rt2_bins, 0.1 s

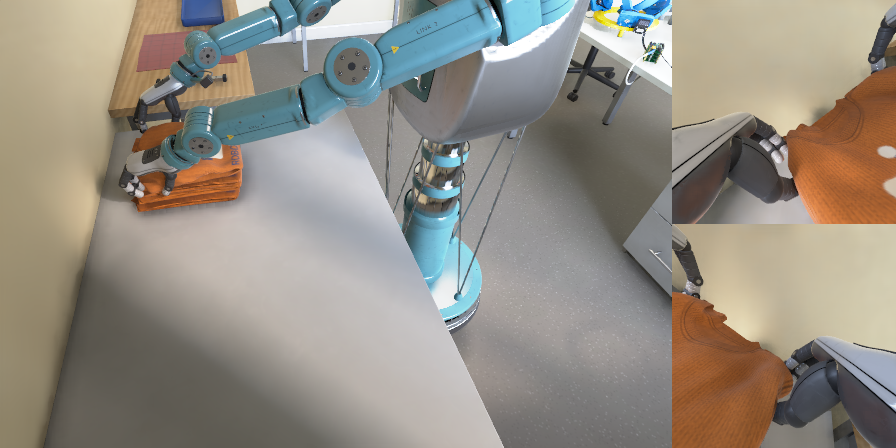R 719 -104 74, 19 22 -96, 98 6 20, 34, tips 15 23 124, 22 72 126, 4 72 125. L 727 108 75, 18 -23 -96, -97 10 -21, 34, tips 14 -23 125, 21 -72 125, 4 -71 125. Base. Camera 525 844 652, -18 -68 -72, -97 25 0

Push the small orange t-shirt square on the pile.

0 128 129 128 128 128 128 165 128 128 128 128 128 128 128 128 128 127 126 129 128 128 128 165 128 128 128 128 128 128 128 128 128 128 128 128
